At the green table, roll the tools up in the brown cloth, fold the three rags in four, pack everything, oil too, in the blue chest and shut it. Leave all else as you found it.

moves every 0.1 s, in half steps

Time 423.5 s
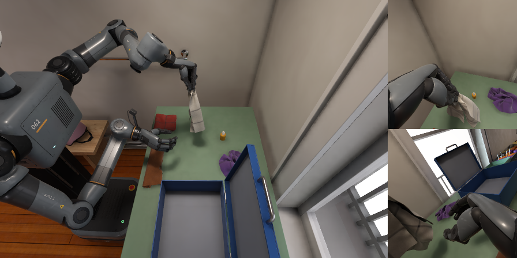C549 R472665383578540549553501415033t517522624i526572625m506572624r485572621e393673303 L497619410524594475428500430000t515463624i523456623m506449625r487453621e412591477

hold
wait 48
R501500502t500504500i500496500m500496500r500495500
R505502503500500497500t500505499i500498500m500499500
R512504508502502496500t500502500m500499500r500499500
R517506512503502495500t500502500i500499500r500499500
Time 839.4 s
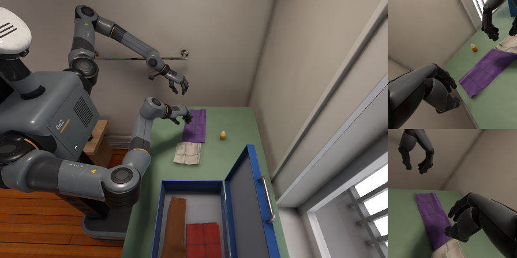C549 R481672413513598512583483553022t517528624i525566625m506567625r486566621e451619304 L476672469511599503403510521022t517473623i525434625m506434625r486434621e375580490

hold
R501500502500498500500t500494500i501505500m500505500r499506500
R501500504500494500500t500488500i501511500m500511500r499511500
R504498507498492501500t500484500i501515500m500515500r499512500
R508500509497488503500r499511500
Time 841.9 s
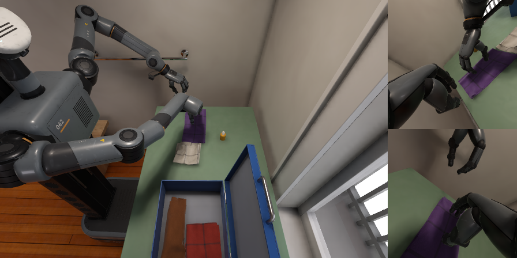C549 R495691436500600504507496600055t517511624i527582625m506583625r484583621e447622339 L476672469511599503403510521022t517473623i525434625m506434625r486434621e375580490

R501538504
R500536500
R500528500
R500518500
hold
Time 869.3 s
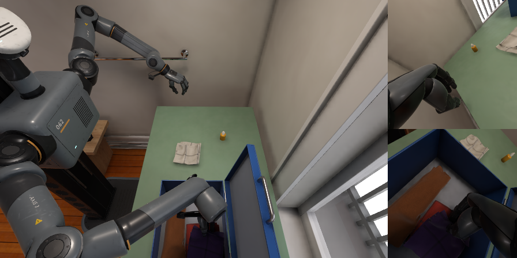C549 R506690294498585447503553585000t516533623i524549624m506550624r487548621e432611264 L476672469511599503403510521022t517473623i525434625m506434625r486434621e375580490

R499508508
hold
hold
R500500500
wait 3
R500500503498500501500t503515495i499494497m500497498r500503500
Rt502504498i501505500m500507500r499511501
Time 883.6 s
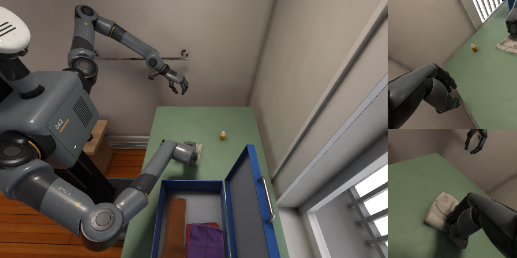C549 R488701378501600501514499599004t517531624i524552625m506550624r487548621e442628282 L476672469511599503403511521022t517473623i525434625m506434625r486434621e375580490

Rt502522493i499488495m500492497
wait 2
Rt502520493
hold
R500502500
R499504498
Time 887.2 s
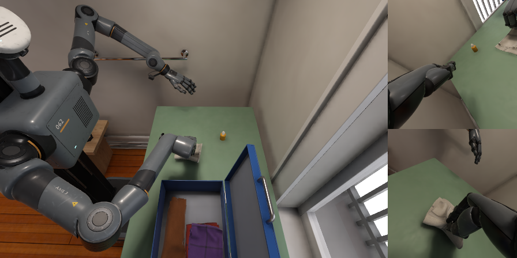C549 R488692379499600500514500599000t516537623i524549625m506547624r487548621e442624281 L476672469511599503403510521002t559408583i529391622m506389625r481381615e375580490

Lt469543500i494559503m500567452r506579455
Lt474534494i497529497r503542449
Lt482520494r500509470
Lt489509496i500501500m500501494
Lt493501498i500497501
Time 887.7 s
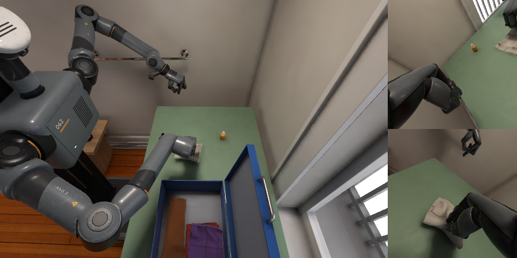C549 R488692379499600500514500599000t516537623i524549625m506547624r487548621e442624281 L476672469511599503403510521000t534452587i523460621m506456576r487460567e375580490

Lt497495504i500497501
Li500497501
Lt497499506i500497501
Lt497509509i500497501
Lt497509509i500497501
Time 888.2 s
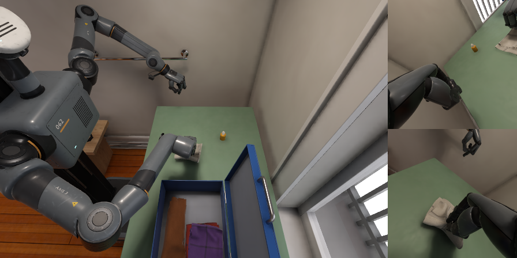C549 R488692379499600500514500599000t516537623i524549625m506547624r487548621e442624281 L476672469511599503403510521000t535447590i523457622m506456575r487460567e375580490

Lt497509509
Lt497509509
Lt497509509
Lt497509509
Lt496510509
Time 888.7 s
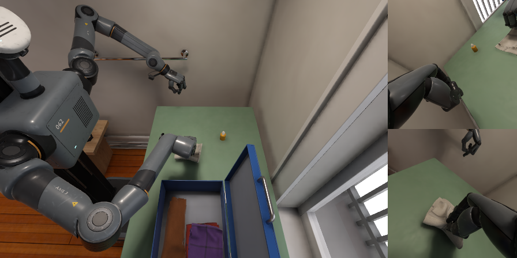C549 R488692379499600500514500599000t516537623i524549625m506547624r487548621e442624281 L476672469511599503403510521000t535452595i523457622m506456575r487460567e375580490

Lt496510509i500497501
Lt496509508i500497501
Lt496508507i500497501
Lt495506506i500497501
L500500497500502500500t495505506i500497501
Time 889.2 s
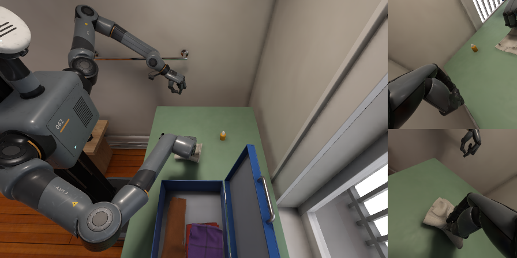C549 R488692379499600500514500599000t516537623i524549625m506547624r487548621e442624281 L476672469511599503403510521000t530464606i524452623m506456575r487460567e375580490

L502500493501508502500t494504505i500497501
L505500491501512502500t495503505i500497501
L508500488501514502500t496504504i500497501
L510500484501516502500t498504504i500497501
L509500480503520500500t499503504i500497501
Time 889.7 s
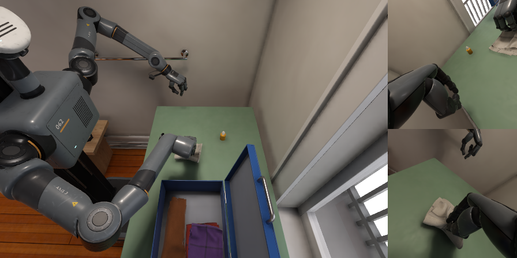C549 R488692379499600500514500599000t516537623i524549625m506547624r487548621e442624281 L478672466510599503405509531002t523470614i524448625m506456575r487460567e376582491

L508500475504524502500t500501504i500497501
L510502471507528502500t500501504i500497501
L510502468508530501500t499503503i500497500
L510504465507532499500t499505503i500497500
L508504462507532499500t499506503i500497500
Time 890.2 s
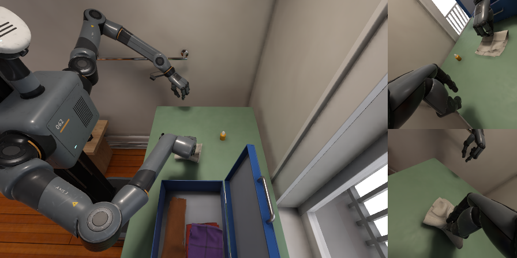C549 R488692379499600500514500599000t516537623i524549625m506547624r487548621e442624281 L480672458511599506417506555008t522474620i524443626m506456575r487460567e382585493

L505504462509532498500t499506503i500497500
L502504462510530497500t499506503i500497500
L504504461510530497500t499506502i500497500
L502506459510530497500t499507502i500497500
L500508459510528497500t499508501i500497500
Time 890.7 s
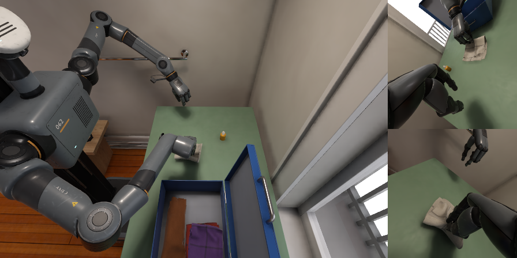C549 R488692379499600500514501599000t516537623i524549625m506547624r487548621e442624281 L482674448516598511436501577021t521485624i525439626m506456575r487460567e389587493

L500506459511528494500t499508501i500497500
L500506459509528492500t499508501i500497500
L497508459509528492500t499508500i500497500
L495508457511528491500t499509500i500497500
L497508456511528491500t499509499i500497500
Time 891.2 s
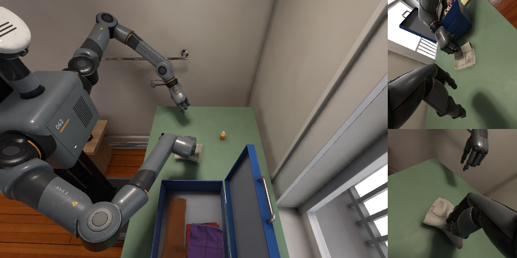C549 R488692379499600500514501599000t516537623i524549625m506547624r487548621e442624281 L481676437526596515459497591036t519498625i525434626m506456575r487460567e395589493

L497510456509528490500t499509499i500497500
L493512457508526488500t499510498i500497500
L487514456508526485500t499509497i500497500
R500498500 L481516456510528484500t499506498i500497500
L476520455510530481500i500497500
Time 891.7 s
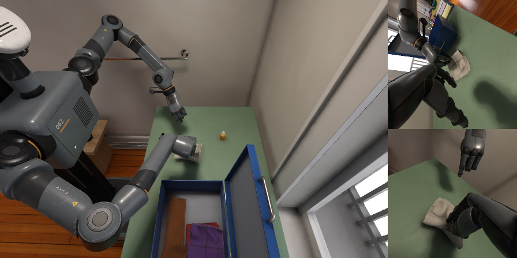C549 R488692379499600500514501599000t516537623i524549625m506547624r487548621e442624281 L479679425541590515482492598052t517511622i526429626m506456575r487460567e400591493

L474524454508528478500t500501500i500497500
L473526452506528476500i500497499
L472526451506528476500i500497499e526504494
L473526449506524479500i500496500e535502492
L475526445505522481500i500495500
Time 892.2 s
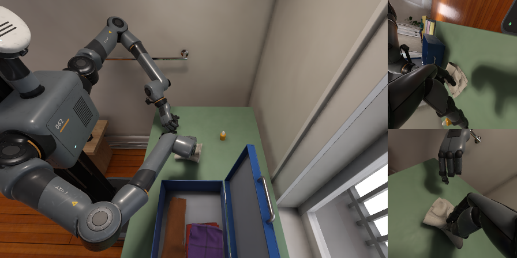C549 R488692379499600500514501599000t516537623i524549625m506547624r487548621e442623281 L473686412562578507505487599056t517513622i526425625m506456575r487460567e406593492

L481526443503520485500i500495500
L488524442503518487500i500496500
L490522438502514490500i500496500
L495518434501512492500
L498516432499510493500
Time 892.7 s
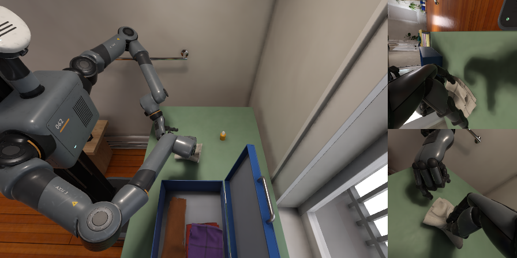C549 R488692379499600500514501599000t516537623i524549625m506547624r487548621e442623281 L470691395571570498519484597059t517512622i527418625m506456575r487460567e417605489

L498514434501508494500e527572485
L496512439501506494500e517578486
L496512449e514568483
L498508457500502497500e514550483
L496506464e510542484
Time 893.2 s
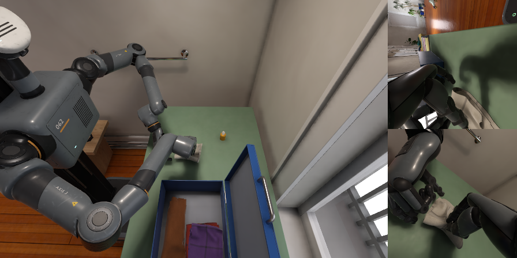C549 R488692379499600500514501599000t516537623i524549625m506547624r487548621e442624281 L470695380573568495523483596059t517512622i527418625m506456575r487460567e422622484

L497506474e504536489
L499504483e499528493
L501502492499502498500e499514496
Le499504498
hold
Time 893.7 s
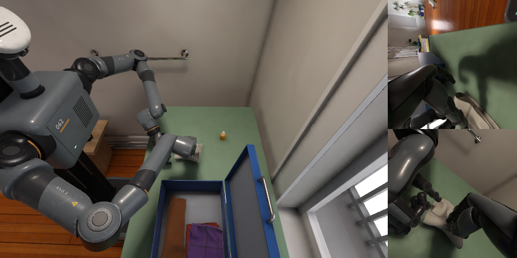C549 R488692379499600500514500599000t516537623i524549625m506547624r487548621e442624281 L470696376574567494523483596059t517512622i527418625m506456575r487460567e423628482

hold
L502500499
L503500497
L506502498
L510504497
L513504497
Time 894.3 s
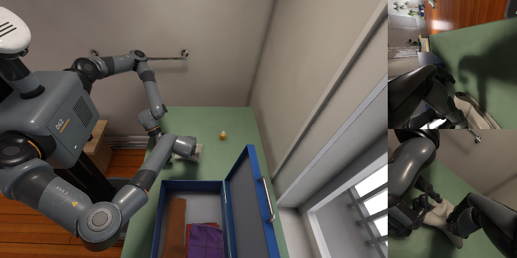C549 R488692379499600500514500599000t516537623i524549625m506547624r487548621e442624281 L471696375574567494523483596059t517512622i527418625m506456575r487460567e424629482

L515504496501500502500
L516506497
L517506499502500499500
L517502499
L517502499
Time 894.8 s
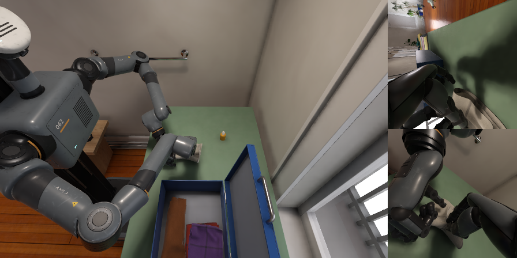C549 R488692379499600500514500599000t516537623i524549625m506547624r487548621e442624281 L475697375574567494523482596059t517512622i527418625m506456575r487460567e426629480

L517502502
L519502505
L518502506
L515502508
L510500509
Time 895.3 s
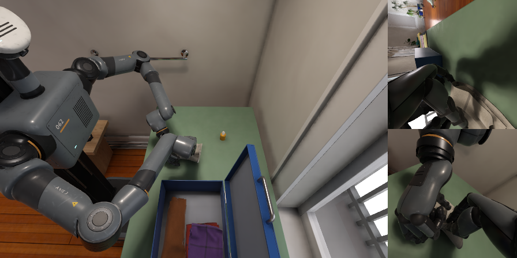C549 R488692379499600500514500599000t516537623i524549625m506547624r487548621e442624281 L480698376574567494523482596059t517512622i527418625m506456575r487460567e427628479

L506498511
L502500514
L501500517e498482507
L500500516
L500500513
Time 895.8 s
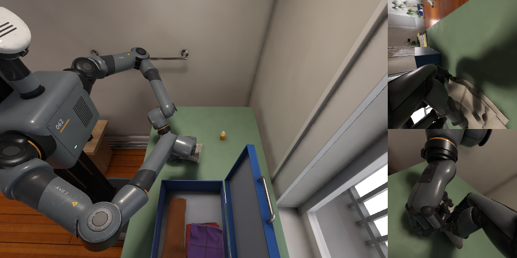C549 R488692379499600500514500599000t516537623i524549625m506547624r487548621e442624281 L481698380574567494524482596059t517512622i527418625m506456575r487460567e427625481

L500500510
L501500507
hold
L498500501
hold
hold
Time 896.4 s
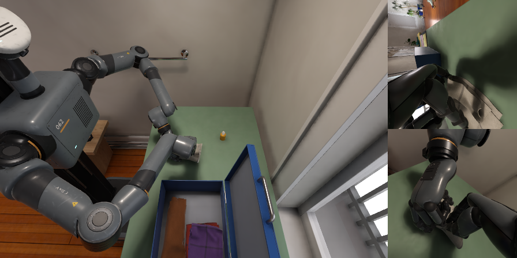C549 R488692379499600500514500599000t516537623i524549625m506547624r487548621e442624281 L481698381574567494524482596059t517512622i527418625m506456575r487460567e426623482

R499504498t503517494
R500506497t502510496i500497498m500503499r499506501
R501508494502500499500t501495500i501512501m500517502r499513501
R499506496t501485501i502520501m500520501r498522500
R499506496t501481501i502522500m500521500r499516500
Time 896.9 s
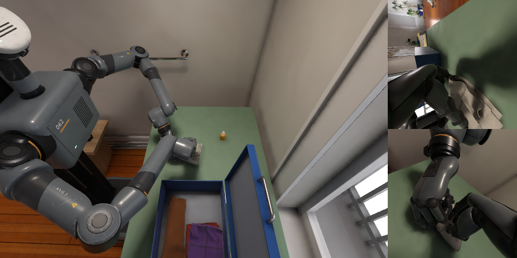C549 R488693378500600500514500599019t517529623i525564625m506564625r486565622e442624280 L481698381574567494524482596059t517512622i527418625m506456575r487460567e426624482

R500506497t500488500i501514499m500512499r499509499
R500506497t500495500r499506499
Ri500501500
hold
hold
R500498500
